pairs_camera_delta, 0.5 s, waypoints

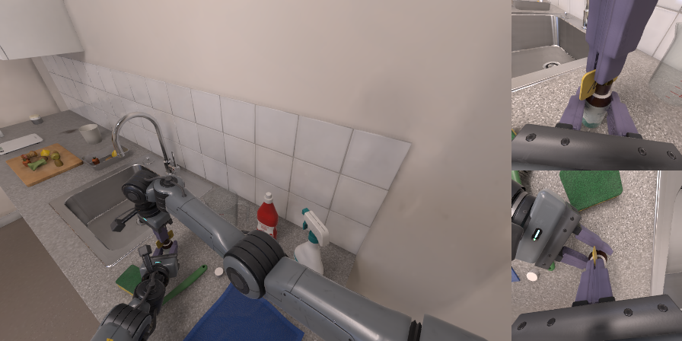R -295 209 682, 0 80 60, -83 -33 44, 1. L -294 256 723, -15 -28 95, 99 -9 13, 34. Base. Camera 693, 0 -80 -60

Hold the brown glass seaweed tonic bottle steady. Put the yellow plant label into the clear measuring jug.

R: position x=-1 y=-11 z=-8 rotation rx=+0.0 ry=-0.1 rz=-0.3 grip=-1 | L: position x=+0 y=+14 z=+8 rotation rx=-2.2 ry=+0.4 rz=-0.1 grip=-34 | base forward=+0 left=+0 turn_left=+0.0
